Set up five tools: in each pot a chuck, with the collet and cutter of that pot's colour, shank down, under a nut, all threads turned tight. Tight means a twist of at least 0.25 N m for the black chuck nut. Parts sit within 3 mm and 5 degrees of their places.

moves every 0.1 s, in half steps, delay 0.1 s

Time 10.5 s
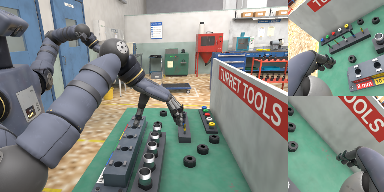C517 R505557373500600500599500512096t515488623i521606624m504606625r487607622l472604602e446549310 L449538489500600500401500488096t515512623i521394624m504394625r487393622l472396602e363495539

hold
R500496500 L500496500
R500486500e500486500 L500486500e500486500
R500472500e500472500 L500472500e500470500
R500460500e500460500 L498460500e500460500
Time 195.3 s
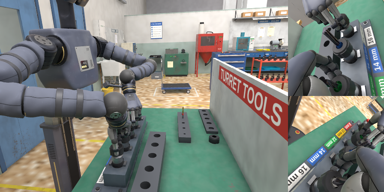C517 R470592397500600500492500600042t515513624i524571626m506570625r490543556l478542551e403527349 L478592444500600500475500597043t515486624i524429625m506429624r490457556l478458551e504542543

R502504500500522500500 L504510500500522500500t501477496m500507499
R502500498500544500500 L504506500500544500500
R502498498500562500500 L502508500502562500500
R502498498500572500500 L502508500502572500500e524426484
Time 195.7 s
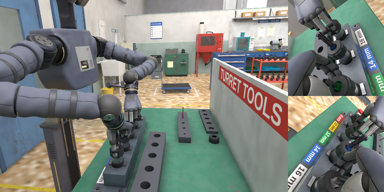C517 R470593397500600500515500599042t514513624i524571626m506570625r490543556l478542551e399526349 L477593444500600500498500600043t517487624i524429625m506430625r490457556l478458551e505538544

R502498498500576500500 L504506500500576500500
R502498498500574500500 L506506500500574498500
R502498498500572500500 L506506500500570498500
R500500498500566500500 L504506500500566500500t497478496
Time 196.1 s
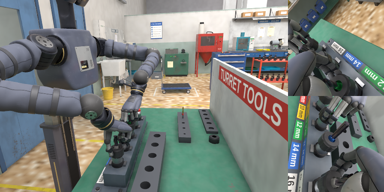C517 R470593396500600500564500577042t513513624i524571626m506570626r490543556l478542551e389520348 L477593444501600500550500587043t518486624i524428625m506429625r490457556l478458551e509525539

R500500500500562500500 L504506500500564502500
R500498500500562500500 L504506502500562500500
R500500500500562500500 L504506502500562500500
R500500500500562500500 L504506500500564500500e492510448
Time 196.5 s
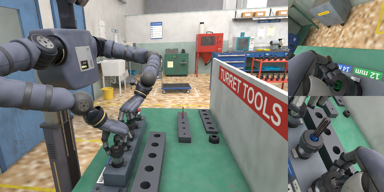C517 R470593396500600500592500540042t513513624i524571626m506570626r490543556l478542551e385516348 L477593445500600500583500556043t517485624i524427625m506428625r490457556l478458551e508529533

R500500500498562502500 L504506500500568498500
R502498500498558500500 L506506500500578498500t497480497i498513497m500509498
R502498500500548500500t505522497 L506506502500584498500e485494422
R502498500500528500500 L506506500500572498500
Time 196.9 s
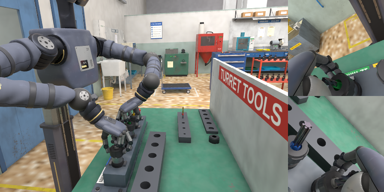C517 R471593396500600500600500498042t513513624i524571626m506570626r490543556l478542551e386518348 L477593445499600499600501506042t516484624i524426626m506427625r490457556l478458551e506530521

L506506500502554498500
L506506500500530500500i497515497m500511497
hold
hold
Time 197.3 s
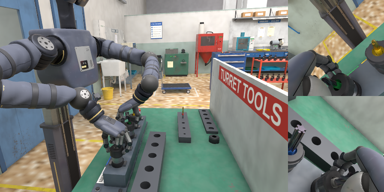C517 R471593396500600500600500490042t514513624i524571626m506570626r490543556l478542551e387520348 L477593445499600499596501473042t516484624i524426626m506427626r490457556l478458551e504529511

hold
hold
R500500500500498500500t503516498i499492498m500493498 L506506498502500498500t499487498i499510498m500508498
Rt501505500i500498500m500498500 L506504498t500496500i500503500m500502500
R500500500500498502500t500499500i500501500m500501500 Lt500501500i500499500m500499500
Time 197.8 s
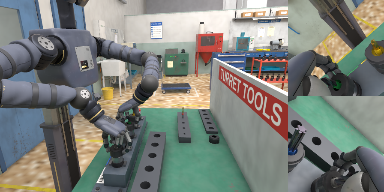C517 R471593396501600500600499491042t514513624i524571626m506570626r490543556l478542551e387520348 L477593445499600500596501473043t515484624i524426626m506427626r490457556l478458551e504529511

R500500500500496502500t500498500i500502500m500502500 L504502498t500503500i499498500m500498500
R498502500500490502500t500496500i500503500m500503500 L504498500t500504500i499498500m500498500
R498502500500482500500t500496500i500505500m500505500 L502490500t500505500i499496500m500496500
R498502500500464500500t501496500i500509500m500511499r500499502l500499501 L502474500t500507500i500491499m500490499r500501502l500501501
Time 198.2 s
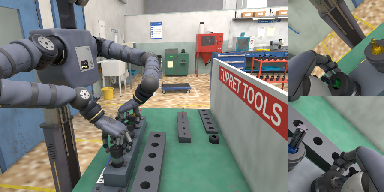C517 R470594396500600500600500495048t514511624i524574626m506573626r490543556l478542551e386519348 L477593445500600500596500473049t515486624i524422626m506423626r490457556l478458551e504529510

R498500500500448500500t501500500m500508499r500498506l501498505 L500458500t500504500i500491499m500490499r500502506l501502505
R498500500500440500500t501503500i500504500r500499505l500498504 L500460504500498500500i500495499m500495499r500502504l500502504
R500500498500440500500r500499503l501498506 L500470508500496500500i501500500r500503504l501502504e508480512
R502500500500440500500m501500500r500498503 L502474510500494500500i500502500r500501505l501502503e508482514
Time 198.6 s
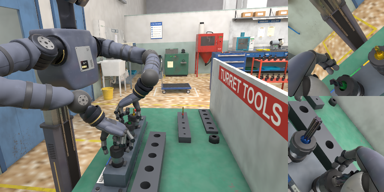C517 R470594396499600500596501529059t515509624i524583626m506583625r490541561l478540555e384516348 L477586445500600500597500474064t515492624i523413625m506413625r490459560l478460555e505526512

R502498502500440500500r500498503l501500504 L502480514500492500500m500501500e508488522
R500500502500436500500r500499503l500500502 L502488522500486500500l500500502e510496532
R498500502500434500500 L502494528500482500500r500500502e512496544
R498498502502428500500r500501502 L504496536500478500500r500500501l500499501e512500552
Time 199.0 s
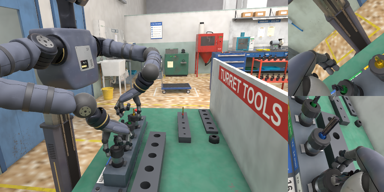C517 R470594395500600499574501568056t515511624i524582626m507583625r490539564l479539559e386517348 L478582448500600500598500480063t515492624i523415625m506414625r490460565l479462558e507523516

R500498502502412500500 L506502546500472500500e513500570
R500500502500398500500e572538503 L508506556500466502500l500499501e511502586
R500500502500394500500 L509508560500464502500e507500592
R500500502500392500500 L508510558500464500500
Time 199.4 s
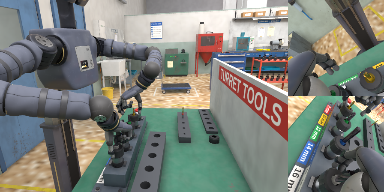C517 R470594396500600500520500598056t515511624i524582626m507583625r490540566l478539559e397524348 L479582458500600500600500501062t515492624i523415625m506414625r490460566l479461559e509523531

R498500502500392500500 L506510550500470500500
R498500500498392500500 L502516538500476500500
R498502498498392500500e584516523 L500534524500486500500
R500500498498394500500 L502546512500492500500
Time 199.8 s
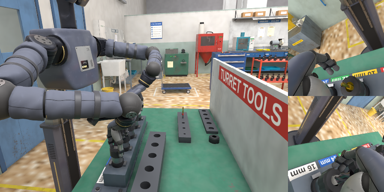C517 R470594396501600501444500583056t515511624i524582626m507583625r490540566l478539559e415532352 L480585468500600500597500524062t515492624i523415625m506414625r490460566l478461559e509524547

R502500498498394500500e570500523 L502540504
R500502500498392500500e570472519 L500530500500494500500
R500502500496392500500e570442515 L500514500500476500500
R500500498498398500500e564428515 L500504500500452500500
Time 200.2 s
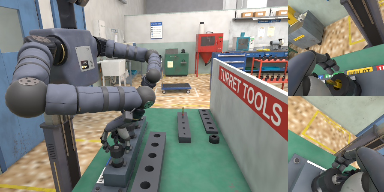C517 R470594396500600501402500518056t515511624i524582626m507583625r490540566l478539559e430530356 L481593470500600500596500528062t515492624i523415625m506414625r490460566l478461560e508528550

R498498500498416500500e548434514 L500498502500426500500
R498498500498438500500e528458510 L500498502500410500500
R498500500500468500500 L498498500498410500500
L498498498498416500500e480508552
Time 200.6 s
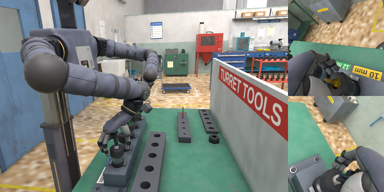C517 R470593396500600500410500456056t515511624i524582626m507583625r490540566l478539559e440517359 L481593470500600501570499571062t515492624i523415625m506414625r490460566l478461560e506526561

L498498496498418502500e466554550
L498500498500414502500e450596544
L502502502500410500500e442608528
L504502504500404498500
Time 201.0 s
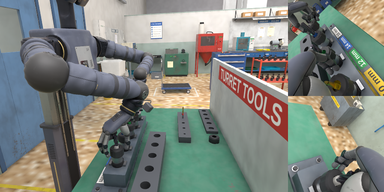C517 R470594395500600500412500453056t515511624i524582626m507583625r490540566l478539559e440517359 L480593469499600500516500599062t515492624i523415625m506414625r490460566l478461560e499536571

L502500500502398498500
L502500496502396500500
L502500498500406500500
L502500500500426498500
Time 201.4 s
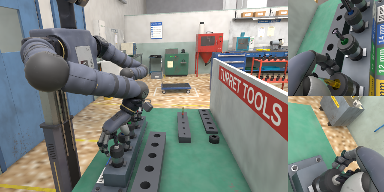C517 R470594396500600500412500453056t515511624i524582626m507583625r490540566l478539559e440517359 L481593470499600500446500584062t515492624i523415625m506414625r490460566l478461560e490555568

L500500502502452498500
L500502502502478500500
L500502500502494500500
hold
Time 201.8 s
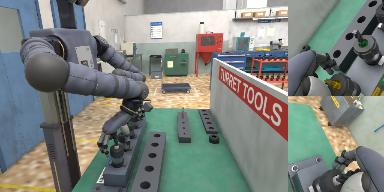C517 R470594396500600500412500453056t515511624i524582626m507583625r490540566l478539559e440517359 L481593470500600499418500558062t515492624i523415625m506414625r490460566l478461560e486564560

hold
hold
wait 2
L498502500
hold
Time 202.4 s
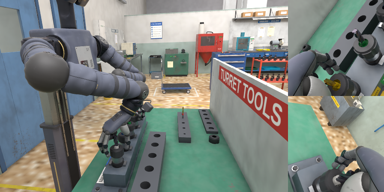C517 R470594396500600500412500453056t515511624i524582626m507583625r490540566l478539559e440517359 L481593470500600500418500557062t515492624i523415625m506414625r490460566l478461560e486564559

hold
hold
Rt500505500i500496499m500495500 L500500500500502500500t500494500i500506500m500505500
R500500500500502500500
Rt500505500i500495500m500495500 Li500506500m500505500
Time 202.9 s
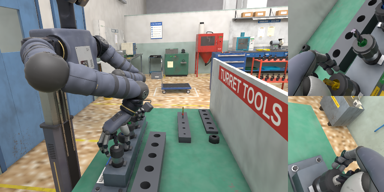C517 R470594396500600500412500453052t515513625i524580625m507580625r490540566l478539559e440517359 L481594470500600500419500558057t515489624i523418625m506417625r490460566l478461560e486564559

Rt500504500i500495500m500495500 Lt500496500i500505500m500505500
Rt500504500i500495500m500495500 Lt500496500i500504500m500505500
R500500500500502500500t500499500i500495500m499500500 Li500504500m500505500
R500500500500506500500t500504499i499498500m500498499 Lt500501500i500504500m500504500
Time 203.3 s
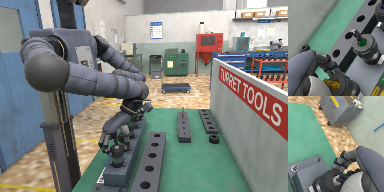C517 R470594396500600500411500454045t515516625i524576625m507577626r490540566l478539559e440518359 L481594470500600500419500558047t515485624i523424625m506423625r490460566l478461560e486564559

R500500500500514500500t501512498i499496499m500494498r500500498l500501498 L502500500500502500500t499500500i500499500m500500501
R500500502500534500500t502520496i499492498m500490497r500500497l501500497e496500498 L500500500500508500500t500492499i500502500m500503499r500500499l501500499
R500500502500556500500t502520496i499491498l501501497 L500500502500516500500t501483497i500505499m500506498r500500497l501500497
R500498502500580500500t502521496i499490498m499489497r500500497l501501497 L500498502500534500500t501478496i499509499m500509497
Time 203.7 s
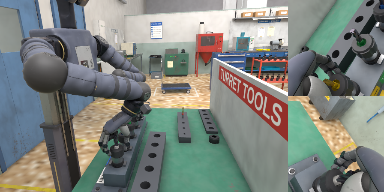C517 R470594396500600500404500471043t515518624i524575625m507576625r490540564l479539557e440518359 L481594470500600500421500561045t515484624i523425625m506424625r490460565l479461559e486564560

R500498502500598500500r500500497e462504480 L500498500500554500500t500480497r500500497e520454544
R500500502500606500500t501520496l500500498 L500500500500576500500t500480496i499511498m500511497r500500497l501500498
R500500502502606500500r500500497l500500498 L500500500500594500500i499510498l501500498
R500498502502602500500e432496473 L500498500498598500500r500500497l500500498
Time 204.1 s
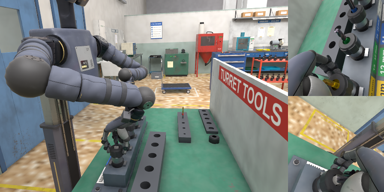C517 R470594396500600500409500542042t515518624i525575625m506576625r490540561l479540554e432519355 L481594470500600501456499590043t516483624i524426625m506425625r490460562l479461556e490555568

R502500502500598500500r500501497l500501498 L500498500498596502500r500500497l500500498
R502500502500594500500 L500498500498592502500e542422492
R502498502500592498500 L500498500498588500500t500479496m500510498r500499498l500499498
R502500500500590498500r499501499l500501499 L502498500498588500500
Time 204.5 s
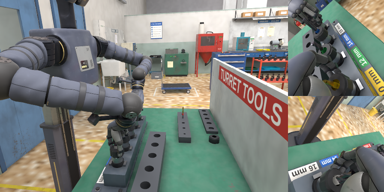C517 R470594396499600500460500592042t515518624i525575625m506576625r490541557l479541552e417518350 L480594470500600501524499597043t516483624i524426625m506425625r490460559l479461553e498539571

R502500500500592500500 L502498500500592500500
R502500500500594500500 L500500500500594500500r499499499l500499499
R504500500500594498500m501490498r500501499l500500499 L500500500500592500500
R504500500500590498500 L500498500500588500500
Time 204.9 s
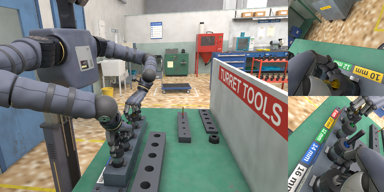C517 R470594396499600500527501596042t515518624i525575625m506576625r490542557l478542551e400516347 L480594470500600500579500561043t516483624i524426625m506425625r490459557l478459552e503534561

R502500500500580500500 L500498500502578500500r500499499l500499499
R502500500500568500500 L500500500502566500500
R502500500500560500500 L500500500502558500500e510492444
R502500500500558500500 L500500500500556500500r500498499
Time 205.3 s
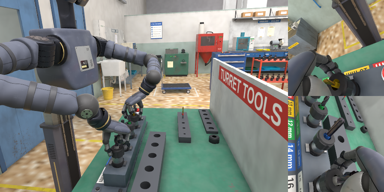C517 R470594396499600500574501567042t515518624i525575625m507576625r490542556l478542551e389514348 L480594470500600500599500512043t516483624i524426625m506425625r490458556l478458551e506534548

R502500498500558500500 L500500500500556500500
R502500498500558500500 L500500500502558500500
R502500498500558500500 L500500500502558498500e506478444
R502500498500560498500 L500500500502566498500
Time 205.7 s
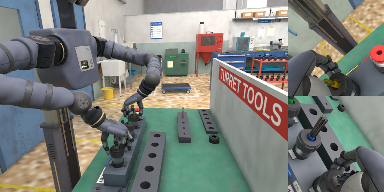C517 R470594396499600500595501531042t515518624i525574625m507576625r490542556l478542551e385514348 L480594470499600500595500470043t516483624i524426625m506425625r490457556l478458551e507533537

R502500498500562498500 L500500500500584498500
R504498498500552498500e526508498 L500500500500598500500e493482426
R504498498500530500500 L500500500502602500500
L500500500502604498500e493458434
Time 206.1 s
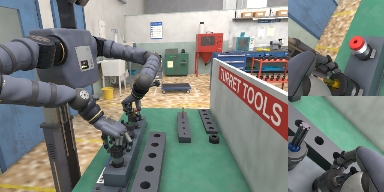C517 R470594396500600500600500492042t515517624i525574625m507575625r490542556l478542551e388515348 L481594470499600499559500419043t516483624i524426625m506425625r490457556l478458551e507529523

L500500500500604498500e496446444
L500500500500596498500
L500500500500580500500
L500500500500556500500
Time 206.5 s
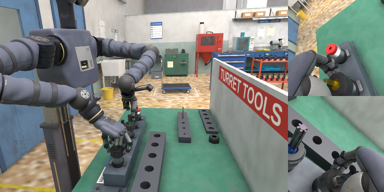C517 R470594396500600501600500490042t515517624i525574625m507575625r490542556l478542551e389516348 L481594470500600500491500400043t516483624i524426625m506425625r490457556l478458551e506520512

L500500500500526500500
hold
hold
R502500498500498500500t501512499i499495500m500495499 Lt499489498i499505499m500506498
R502500498500496500500t500501500i500499500m500499500 L500500500500498500500t500499500i500501500m500501500
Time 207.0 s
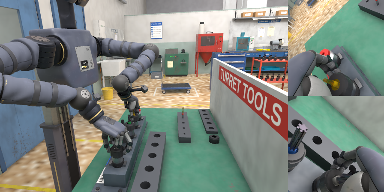C517 R470594396500600500600500490042t515517624i525574625m507575625r490542556l478542551e389516348 L481594470500600500474500404043t516483624i524426625m506425625r490457556l478458551e505518510

Rt500499500i500502500m500501500 Lt500501500i500499500m500499500
R500500498500496500500t500498500i500503500m500503500 L500500500500496500500t500502500i500497500m500497500
R500500500500490500500t499498500i500504500m500505500 L500500500500490500500t500503500i500496500m500496500
R500500500500482500500t499496500i500506500m500506500r500499502l500499501 L500500500500482500500t500505500i500494500m500494500r500501502l500501501e500498500
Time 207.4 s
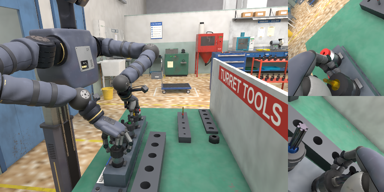C517 R470594396500600500600500494048t515514625i525576625m507577625r490542556l478542551e389515348 L481594470500600500476500403048t515486624i524423625m506423626r490457556l478458551e505519510

R500500500500464500500r500499504l500498504 L500500500500464500500t500504500r500502504l501502503
R498502500500446502500t500499500i499503500l501497504 L500498502500448500500t500502500r500504505l501502506
R500500502500440500500i499502500r500499506l501499505 L500500502500444500500r500502506l500501504
R500498502500442500500i499501500r500499505 L500500500500444500500t500499500
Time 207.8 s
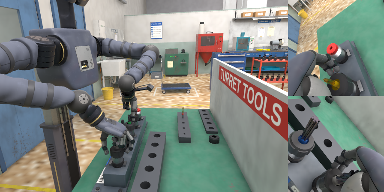C517 R470594396499600500597501524056t515511625i524581625m507582625r490541560l478539554e386514348 L481594470500600500505500400057t515489624i524418625m506418626r490460560l479460555e506520512

R500500500500442500500r500499505l500500502 L500500500500444500500l500500502
R500500500500442500500r500500502l500500502 L500500500500444500500r500500502
R500500502500440498500r500500502 L500500500500444500500r500500502e506508530
R500498502500438500500l501500502 L500500500498442500500r500500502l501500502
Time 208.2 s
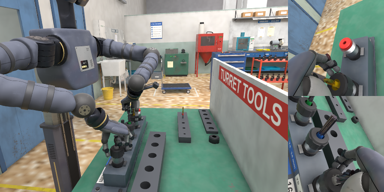C517 R470594395499600500579501562056t515511625i524582625m507582625r490540565l478539558e387513348 L480594470500600501546500411056t515489624i524418625m506418626r490460564l478460557e507524517

R500500502500434500500 L500500500498438500500r500500502
R500500502502422500500 L500500500500426500500e506514552
R498500502502408500500e570510499 L500500500500412502500l500501501
R500498502500398500500 L502500500500404502500e505510580
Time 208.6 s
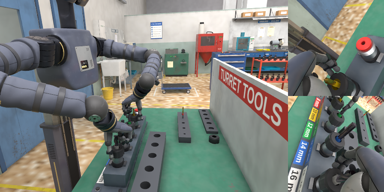C517 R470594396500600500536500593056t515511625i524582625m507582625r490540566l479539559e394515347 L480594470500600500584500445056t515489624i524418625m506418626r490460566l479460559e508526526

R500498502500394500500 L502500502498400500500
R500500502500392500500 L500500502498398500500e497504594
R498500502500394500500 L498500502500398500500
R498500500498394500500e590504523 L500500500500398500500
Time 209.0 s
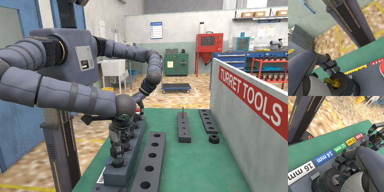C517 R470594396500600501460500592056t515511625i524582625m507582625r490540566l479539559e413517349 L481594470500600500599500517056t515489624i524418625m506418626r490460566l479461560e508528544

R498500498498394500500 L500498500498400500500
R500500498498398500500 L500498500498404500500e485484572
R498502500498406500500 L498500500498410500500e484488558
R498502498498410500500 L496500500500416502500e474526556
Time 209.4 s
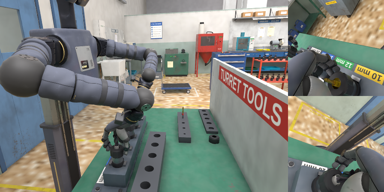C517 R470594396500600501408500539056t515511625i524582625m507582625r490540566l479539559e429518354 L481594470500600500562499578056t515489624i524418625m506418626r490460566l479461560e505526561

R500500498498412500500 L494498500500416502500e456576552
R500500500498414500500 L498498500500414500500e442606542
R500500500500422500500 L502502502500406498500e440608523
R500500500500436500500 L504502502500400498500
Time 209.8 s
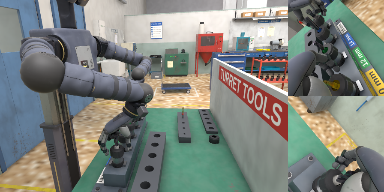C517 R470594396500600500403500475056t515511625i524582625m507582625r490540566l479539559e438517358 L480594470500600500504500600056t515489624i524418625m506417626r490460566l479461560e497539572

R500500498500462500500 L502500498500396500500
L502500496500398500500
L502500498502414498500
L500500500502434498500
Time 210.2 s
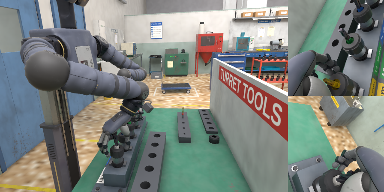C517 R470594395500600500412500453056t515511625i524582625m507582625r490540566l479539559e441517359 L481594470499600499435500576056t515489624i524418625m506417626r490460566l479461560e488558568

L498500500502462500500
L498502500502486500500
hold
hold
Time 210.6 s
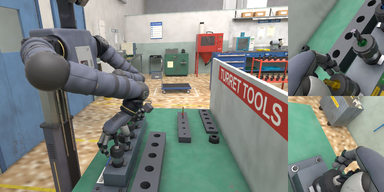C517 R470594395500600500411500454056t515511625i524582625m507582625r490540566l479539559e441517359 L481594470500600499419500559056t515489624i524418625m506417626r490460566l479461560e485565560

R500500500500502500500t500504500i500496500m500496500 L500500500t500496500i500504500m500505500
Rt500505500i500495500m500495500 L500500500500504500500t500495500i500505500
R500500500500502500500t500505500i500495500m500495500 Li500505500m500505500
Rt500504500i500495500m500495500 Lt499500500i500505500m500505500
Rt500499500i500495500m500495500 Li500505500m500505500
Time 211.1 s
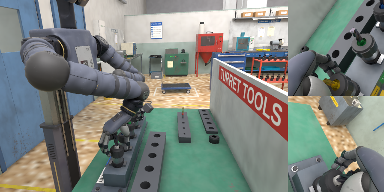C517 R470594395500600500411500455048t515515625i524578625m507578625r490540566l479539559e441517359 L481594470500600500420500560049t516486624i524422625m506422626r490460566l479461560e485565560

Ri500499500m499500500 Li500505500m500506500
R500500500500506500500t500508499i500498500m499497499r500500499 L500500500500506500500t500496500i500501500m500502499
R500498502500516500500t501517497i499495499m500494498r500500497l500500498 L498500502500516500500t501488498i499503499m500504498r500499498l500499498
R500498502500534500500t502521496i499491498m500490497 L498500502500534500500t501480497i499507499m500507497r500500497l501500497e514470528
